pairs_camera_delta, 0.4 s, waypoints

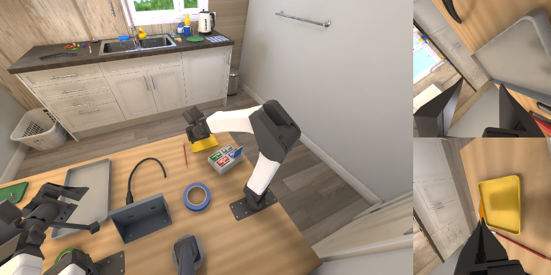R -13 -27 789, -19 12 97, 31 95 -5, 1. L -444 214 538, -26 -25 93, -57 82 6, 75. Camera 1406, 0 -69 -73

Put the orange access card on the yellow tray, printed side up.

R: position x=-2 y=+4 z=+7 rotation rx=+0.7 ry=+0.3 rz=+1.0 grip=-1
